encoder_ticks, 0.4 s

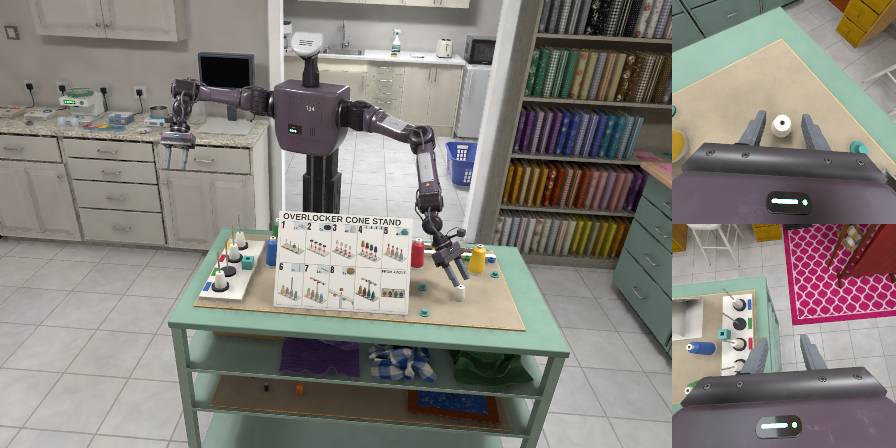R joints 109 64 -92 100 -70 -2 -68, 605 -290 1160, 55 15 -82, 26 -97 0, 46. L joints 79 71 -114 58 -35 -21 -34, 506 740 887, 28 60 -74, 91 -42 1, 51. Torso joints 779. Base. Camera 1969 773 1808, -84 -28 -46, -33 94 4
3283,2778,1001,3186,1249,2020,1273,46,2949,2853,754,2706,1646,1808,1658,51,779,0,0,2048

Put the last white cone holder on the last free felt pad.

3283,2777,1001,3185,1249,2020,1273,46,2897,2812,752,2655,1677,1827,1677,51,779,0,0,2048
